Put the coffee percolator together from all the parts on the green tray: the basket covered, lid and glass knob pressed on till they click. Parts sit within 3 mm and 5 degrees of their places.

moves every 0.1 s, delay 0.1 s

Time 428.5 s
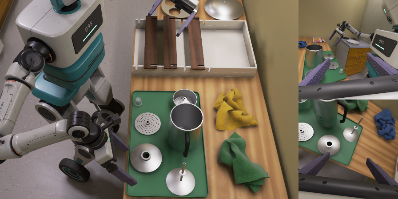C554 R487753364549587493518482403128e384723365 L514719500447518417418466546128e499744597

R535489506508521496500e539498499
R533486506506519496500e536494500
R530485506504518497500e533490501
R527483507503517497500e533489503
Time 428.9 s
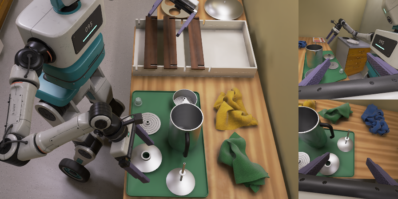C554 R500749366550586488489493401128e401723364 L514719500447518417418466546128e499744596

R524483507502515496500e529489504
R521484505501513496500e524487504
R518484504500511496500e520487504
R515485504500509496500e517488504
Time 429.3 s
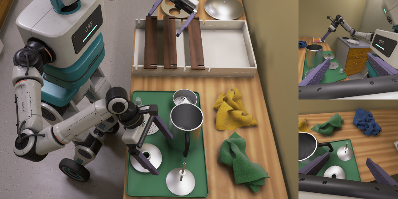C554 R513741369550584478463498407128e414717365 L514719500447518417418466546128e499744596

R511488503500508497500e511492503
R507491502500506498500e510494503
R505495501500503499500e504495501
R502498500499501499500
